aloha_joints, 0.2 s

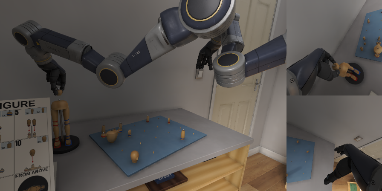R joints -61 67 51 103 -55 -97 -20, 507 -64 369, 0 0 -100, 100 0 0, 96, tips 15 -12 123, 21 106 124, 4 106 125, -13 107 122, -28 104 102. L joints 49 65 29 47 9 -101 -76, 448 634 252, -3 0 -100, -97 23 3, 12, tips 15 -28 124, 15 -65 125, 7 -44 64, -10 -42 57, -21 -41 52. Torso joints 733. Base. Camera -250 414 394, 95 -20 -22, -19 -98 4
[0.856, 1.132, 0.507, 0.823, 0.151, -1.758, -1.318, 0.12, 0.015, -0.028, 0.124, 0.015, -0.065, 0.125, 0.007, -0.044, 0.064, -0.010, -0.042, 0.057, -0.021, -0.041, 0.052, -1.058, 1.172, 0.884, 1.790, -0.959, -1.686, -0.345, 1.00, 0.015, -0.012, 0.123, 0.021, 0.106, 0.124, 0.004, 0.106, 0.125, -0.013, 0.107, 0.122, -0.028, 0.104, 0.102, 0.733, 0.000, 0.000, 0.000]

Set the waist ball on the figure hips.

[0.856, 1.125, 0.508, 0.821, 0.152, -1.750, -1.322, 0.00, 0.016, -0.038, 0.121, 0.017, -0.053, 0.122, 0.007, -0.045, 0.063, -0.010, -0.042, 0.056, -0.022, -0.042, 0.051, -1.058, 1.172, 0.884, 1.790, -0.959, -1.686, -0.344, 1.00, 0.015, -0.012, 0.123, 0.021, 0.106, 0.124, 0.004, 0.106, 0.125, -0.013, 0.107, 0.122, -0.028, 0.104, 0.102, 0.733, 0.000, 0.000, 0.000]
